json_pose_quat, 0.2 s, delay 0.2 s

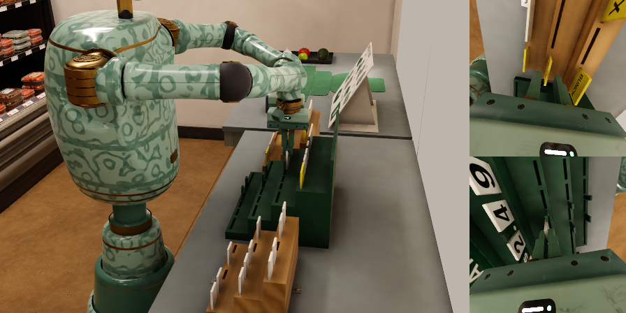R 453 85 172, 0 -1 -100, -100 0 0, 4. L 417 342 136, 1 0 -100, 100 0 1, 24. Base. Camera 610 -1361 778, -19 90 -39, 98 20 -1
{"right": {"position": [0.453, 0.085, 0.172], "rotation": [0.001, 0.707, -0.707, 0.002], "gripper": 0.004}, "left": {"position": [0.417, 0.342, 0.136], "rotation": [0.004, 0.708, 0.706, 0.001], "gripper": 0.024}, "base": [0.000, 0.000, 0.000]}

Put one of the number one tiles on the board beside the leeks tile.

{"right": {"position": [0.450, 0.085, 0.168], "gripper": 0.000}}
